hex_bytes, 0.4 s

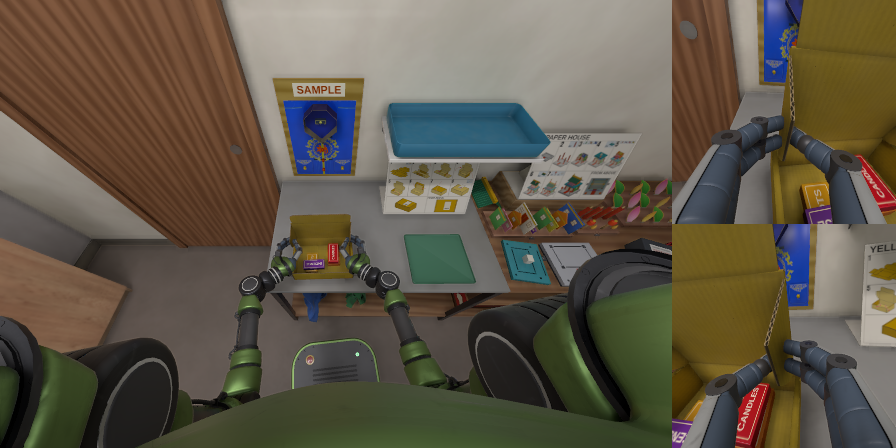R 57 789 431, -20 21 96, 98 0 21, 0, tips 0 -10 144, 12 7 145, -12 6 146. L -175 789 422, 13 21 97, 99 0 -14, 0, tips 0 8 144, 12 -7 146, -12 -7 145. Base. Head -6 57. Camera 1725, 0 84 54, 100 0 0

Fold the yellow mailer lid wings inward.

64F80571D759A4A80EFFF8008127FF8008168128008008006538087158BDA2B7F2FFF8008008008008008008007EC80E800800800800800
